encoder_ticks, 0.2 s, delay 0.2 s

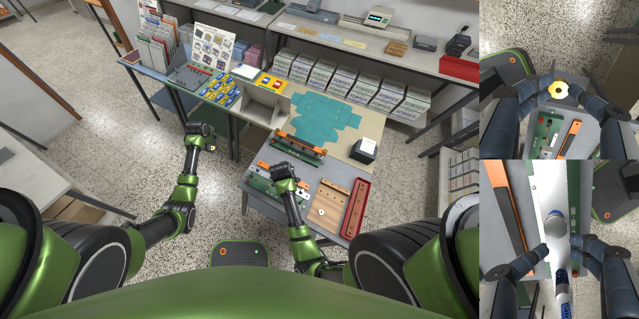R joints -12 -10 111 -27 -71 -136, 448 -196 139, -1 -1 -100, -86 51 0, 23, tips 0 -21 144, 12 20 146, -12 20 146. L joints -5 16 88 12 -65 162, 627 154 183, 0 0 -100, 93 -36 0, 18, tips 0 20 145, 12 -15 147, -12 -17 146. Torso joints 832. Base. Camera 101 0 961, 50 0 -87, 1 -100 0
1917,1929,3310,1737,1239,502,23,0,-21,144,12,20,146,-12,20,146,1993,2229,3045,2180,1306,3896,18,0,20,145,12,-15,147,-12,-17,146,832,0,0,2048

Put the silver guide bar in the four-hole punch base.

1917,1928,3293,1733,1255,511,9,0,8,129,12,-7,134,-12,-6,135,1993,2228,3046,2180,1306,3896,3,0,9,142,12,-6,144,-12,-8,143,833,0,0,2048
